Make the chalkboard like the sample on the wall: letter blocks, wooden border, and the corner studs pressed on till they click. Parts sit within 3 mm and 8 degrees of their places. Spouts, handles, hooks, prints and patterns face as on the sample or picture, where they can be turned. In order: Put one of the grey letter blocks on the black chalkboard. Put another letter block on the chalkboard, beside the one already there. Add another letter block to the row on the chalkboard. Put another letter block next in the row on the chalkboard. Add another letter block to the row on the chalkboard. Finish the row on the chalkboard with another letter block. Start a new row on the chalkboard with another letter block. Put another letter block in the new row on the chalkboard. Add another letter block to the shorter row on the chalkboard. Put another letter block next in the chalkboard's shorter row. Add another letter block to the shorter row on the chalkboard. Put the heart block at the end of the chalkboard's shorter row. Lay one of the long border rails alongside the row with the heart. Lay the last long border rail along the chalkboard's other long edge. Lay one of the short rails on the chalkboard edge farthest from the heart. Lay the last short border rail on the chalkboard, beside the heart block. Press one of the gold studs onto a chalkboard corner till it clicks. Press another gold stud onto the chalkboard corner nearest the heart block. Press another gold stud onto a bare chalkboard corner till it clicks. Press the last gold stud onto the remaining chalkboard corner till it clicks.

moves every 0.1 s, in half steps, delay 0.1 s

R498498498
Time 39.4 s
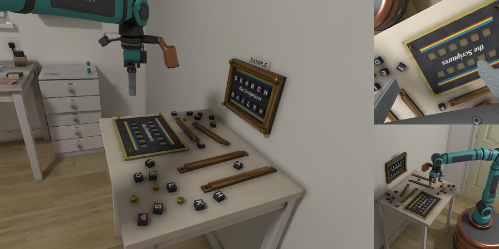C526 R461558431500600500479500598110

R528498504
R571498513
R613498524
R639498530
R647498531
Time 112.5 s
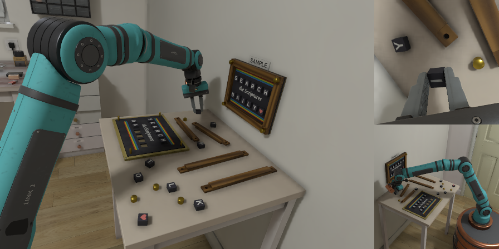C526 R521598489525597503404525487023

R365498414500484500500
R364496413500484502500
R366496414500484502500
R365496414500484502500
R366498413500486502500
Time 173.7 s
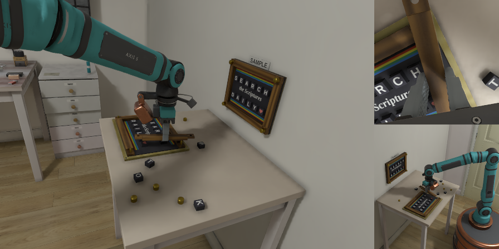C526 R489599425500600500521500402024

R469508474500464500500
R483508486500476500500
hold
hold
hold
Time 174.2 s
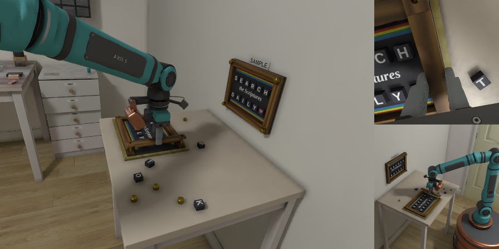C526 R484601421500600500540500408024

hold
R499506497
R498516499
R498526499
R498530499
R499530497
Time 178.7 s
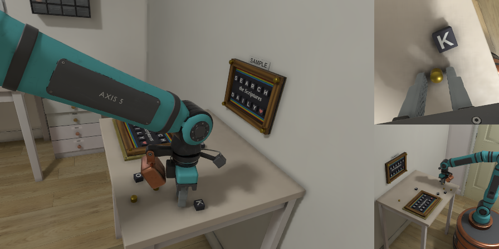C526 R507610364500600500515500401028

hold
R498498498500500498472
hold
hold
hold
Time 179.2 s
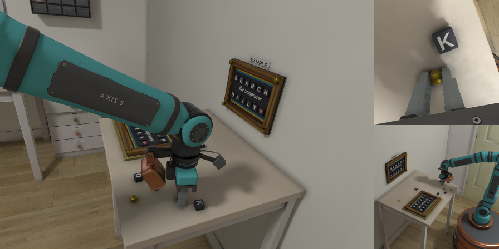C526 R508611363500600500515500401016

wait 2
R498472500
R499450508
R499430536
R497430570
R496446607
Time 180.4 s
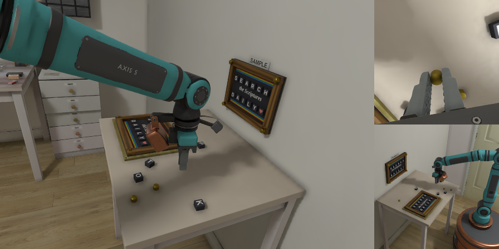C526 R507598389501600499515499401016

R495498655
R493500653
R495500641
R496502623
R496506590
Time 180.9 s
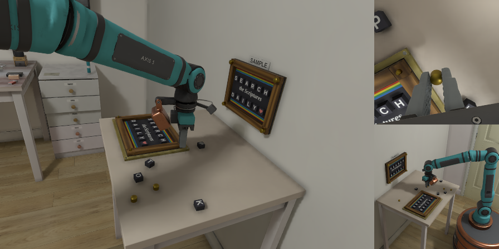C526 R506598416501600499515499401016

R497510558
R498508528
hold
R498500502
hold
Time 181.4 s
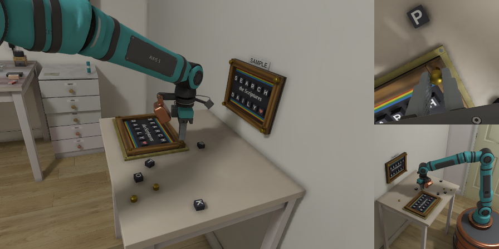C526 R506600431500600500515500401016

hold
R500508498
R500520498
R500528498
R498530498
R498524498
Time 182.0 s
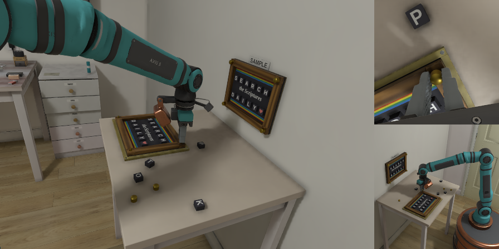C526 R506604431500600500515500401016

R498520498
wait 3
R498506498
R498498498
R498496498
R498496498500500500512
hold
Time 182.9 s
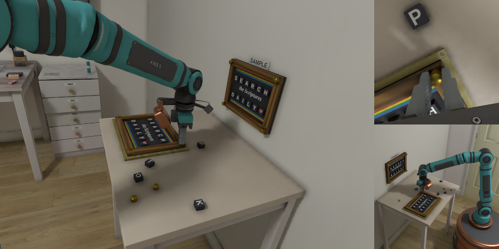C526 R506605431500600500515500401016

hold
hold
R498492498
R498474498
R497458491
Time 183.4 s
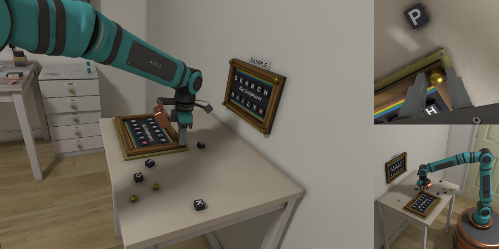C526 R506604431500600500515500401028

R491460468
R483474441
R471492409
R466500388
R462502375
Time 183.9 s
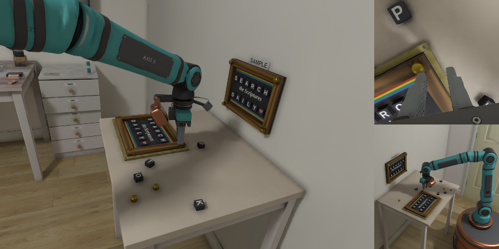C526 R503600422500600500515500401028

R463500371
R461500371
R461498371
R461498371
R461498371
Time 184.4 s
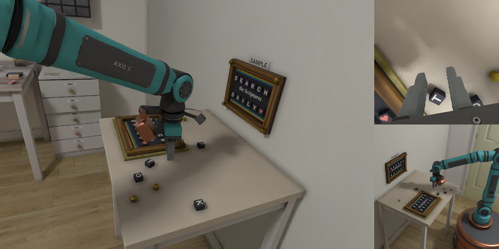C526 R496600398500600500515500401028

R464504379
R468512394
R477524422
R485532451
R492528474
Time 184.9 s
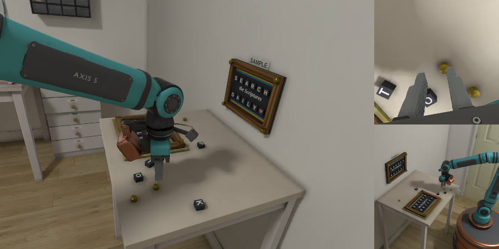C526 R490602377500600500515500401028

hold
R497506495
hold
hold
hold
R498516500
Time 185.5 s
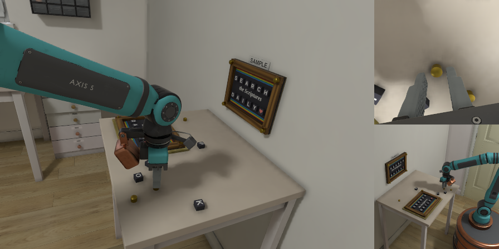C526 R490606375500600500515500401028

R498530500
R498534500
R498524500
hold
hold
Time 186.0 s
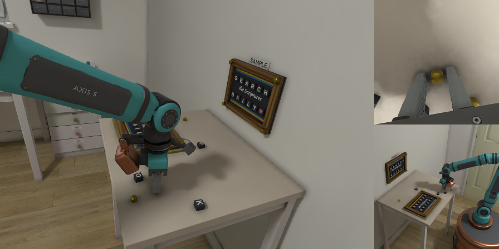C526 R490610375500600500515500401028

hold
R498498498500500500472
hold
hold
hold
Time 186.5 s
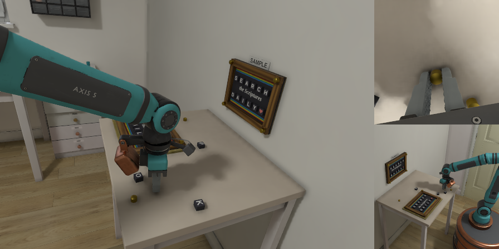C526 R489611375500600500515500401016

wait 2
R498474500
R495450505
R482430524
R465430547
R449446571
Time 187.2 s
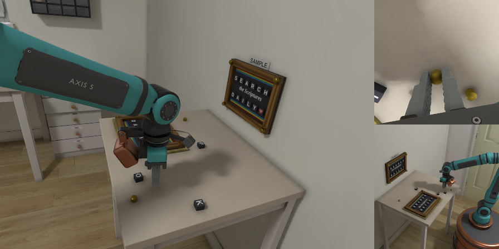C526 R488604376500600500515500401016

R436466587
R429482598502500502500
R424492602
R424496604
R424498602
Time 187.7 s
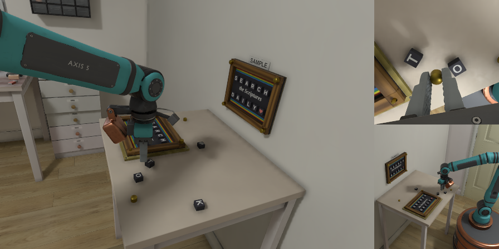C526 R478598392500600499515499401016

R429500595
R437502584
R454506562
R470510540
hold
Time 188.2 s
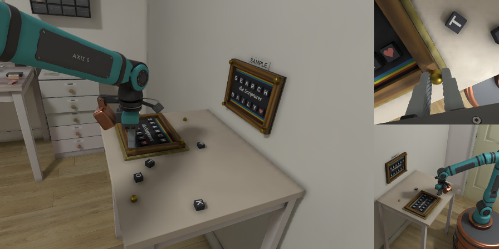C526 R464599410500600500515500401016

R493506507
hold
hold
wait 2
R498508498
R499520496
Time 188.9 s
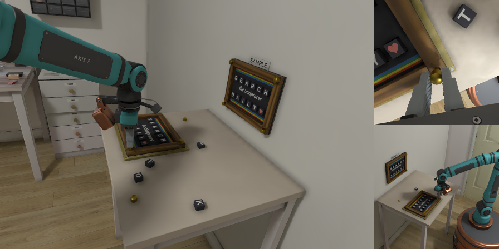C526 R463600412499600500515500401016

R499528496
R499530496
R498524498
R498520500
R498516498
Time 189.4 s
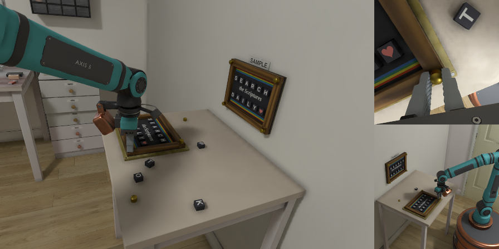C526 R463605412500600500515500401016

R498516498500500500500
hold
hold
hold
R498506498
R498498498
R498496498
R498496498500500500512
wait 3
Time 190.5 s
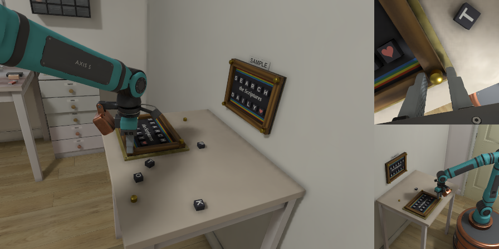C526 R463605412500600500515500401028

R498492498
R498474498
R501458492
R507460467
R516476436
R525494401
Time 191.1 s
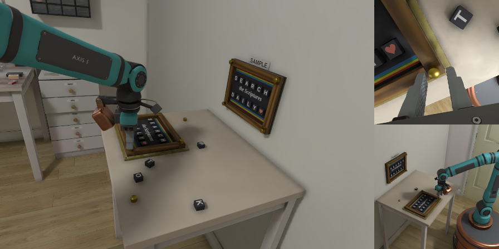C526 R464600410500600500515500401028

R530502379
R534504366
R535502362
R535500360
R535500360
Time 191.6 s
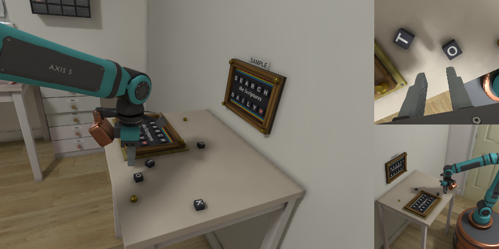C526 R470600387499600501515501401028

R532504369
R528514385
R521526416
R512534445
R506528473
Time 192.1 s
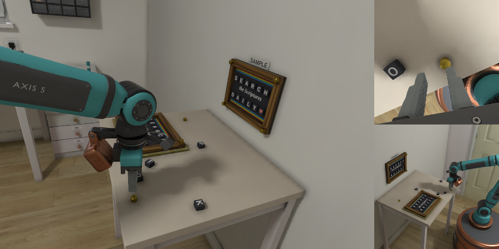C526 R476602365499600501515501401028

hold
R501504496
hold
hold
R498516498
R498532498
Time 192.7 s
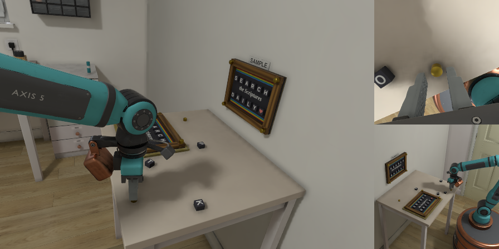C526 R476606362500600500515500401028

R498536498
R498526500
hold
R498502500
hold
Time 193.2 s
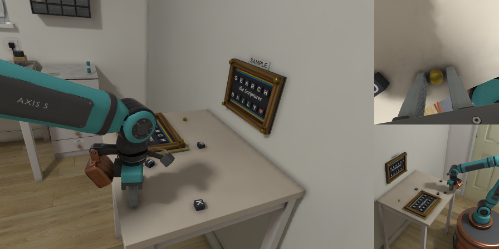C526 R476611362500600500515500401028

R500498498500500500472
hold
hold
R498498500
hold
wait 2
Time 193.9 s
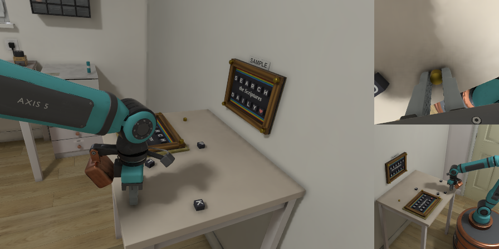C526 R476611362500600500515500401016

hold
R498498502
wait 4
R498474500
R495450505
R487432532
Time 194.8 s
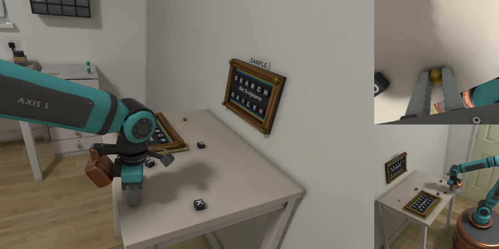C526 R476610362500600500515500401016

R474430567
R460448603
R453466626
R446482642
R444492647
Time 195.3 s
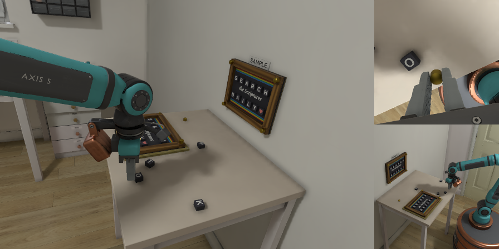C526 R472599375500600499515499401016

R441498649
R441498649
R443500649
R443500649
R443500649
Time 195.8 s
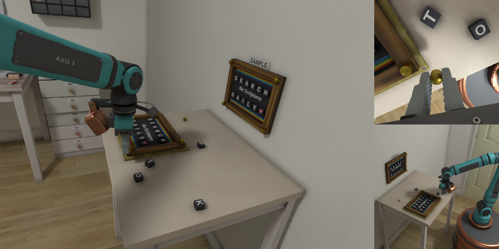C526 R461598403500600499515499401016

R444500647
R444498647
R444498647
R444498647
R444500647
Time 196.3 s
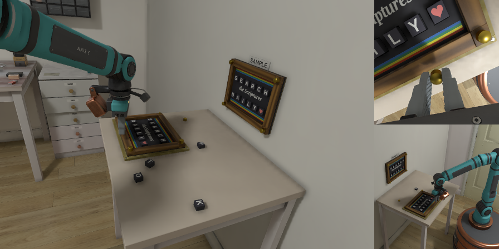C526 R451598432500600499515499401016

R444500647
R444500645
R447500636
R456502619
R467506586
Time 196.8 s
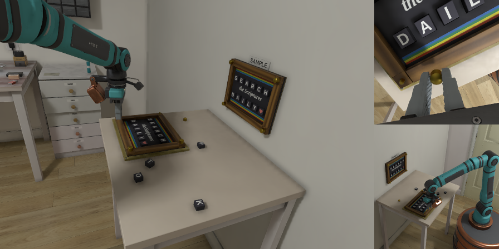C526 R440599460500600499515499401016

R478510555
R488508527
hold
hold
hold
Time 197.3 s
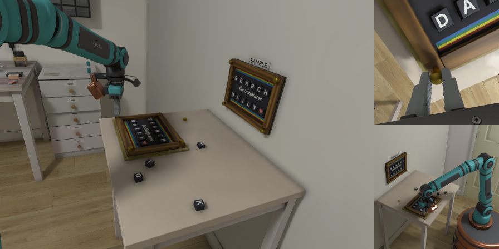C526 R436600472500600500515500401016

hold
R500508498
R500518498500500498500
R500528498
R500530498
R500526498
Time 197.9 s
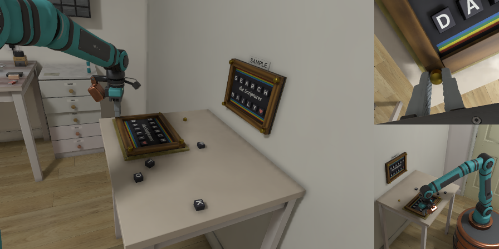C526 R436603472501600500515500401016

R498520498
R498516498
hold
hold
R498506498
R498498498
R498496498
R498496498502500500512
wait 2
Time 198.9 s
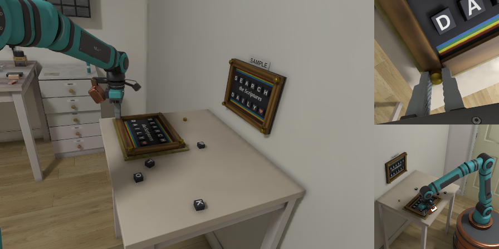C526 R436605472500600500515500401016

hold
hold
hold
R498492500
R500474500
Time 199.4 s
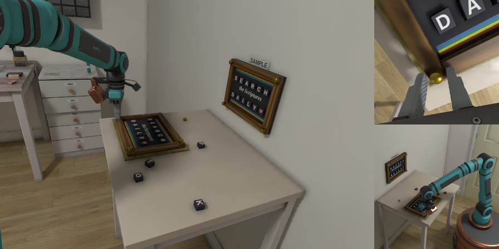C526 R436605472500600500515500401028

R506458501
R531460507
R563474514
R597492525
R623500531
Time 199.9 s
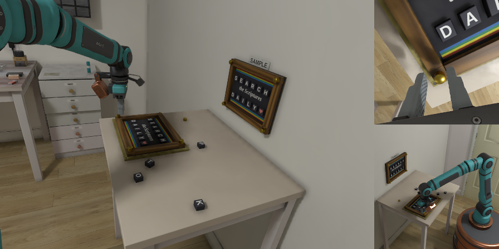C526 R442599474500600501515501401028

R634502534
R640502535
R640500535
R640498535
R640498535
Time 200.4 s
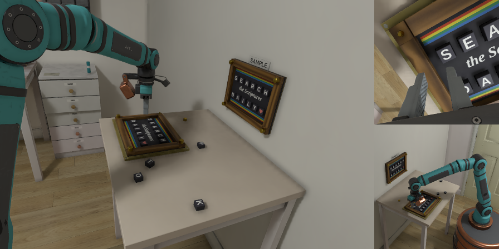C526 R468600481499600500515500401028

R641496533
R640496535
R638498535
R631504532500498498500
R613512527
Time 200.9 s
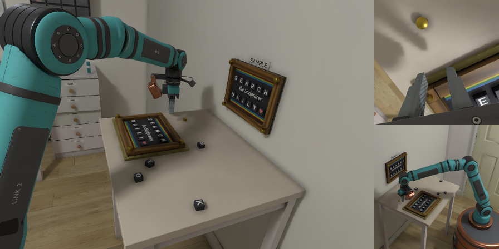C526 R495600488500600500515501401028

R584522519
R553530512
R525526506
hold
hold
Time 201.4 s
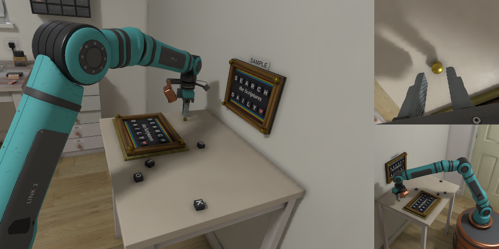C526 R509605492500600500516500401028

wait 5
R499494496
hold
hold
R500514498
R500530498
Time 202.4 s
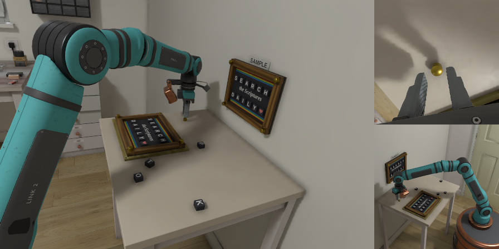C526 R509605492500600500516500401028

R500534498
R499524496
R499510496500502500500
hold
hold
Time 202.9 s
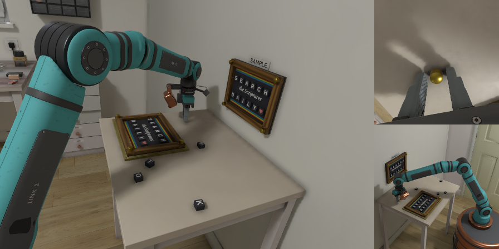C526 R509610491500600500515500401028

R498498500500500500472
hold
hold
R498496498
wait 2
R498472498
